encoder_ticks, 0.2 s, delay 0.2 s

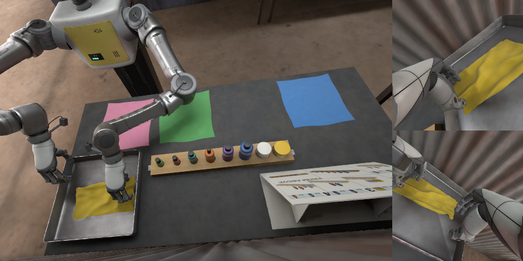R joints 91 47 -76 90 -116 72 -114, 696 -69 113, 2 0 -100, 100 1 2, 49, tips 13 18 134, 25 83 136, 7 84 135, -12 84 132. L joints 63 39 -57 95 39 -79 64, 768 130 44, 3 0 -100, -100 -1 -3, 49, tips 13 -19 134, 25 -83 136, 6 -84 135, -11 -85 131. Torso joints 635. Base. Camera 960 486 759, -50 -8 -86, 6 99 -12
3078,2582,1185,3068,733,2865,754,49,13,18,134,25,83,136,7,84,135,-12,84,132,2769,2494,1401,3124,2490,1145,2781,49,13,-19,134,25,-83,136,6,-84,135,-11,-85,131,635,0,0,2048

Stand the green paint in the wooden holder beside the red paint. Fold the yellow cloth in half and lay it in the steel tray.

3078,2582,1185,3068,733,2865,755,49,14,18,134,25,83,136,7,84,135,-12,84,132,2760,2496,1386,3125,2481,1159,2792,50,14,-17,134,25,-84,136,6,-85,135,-11,-84,131,636,0,0,2048
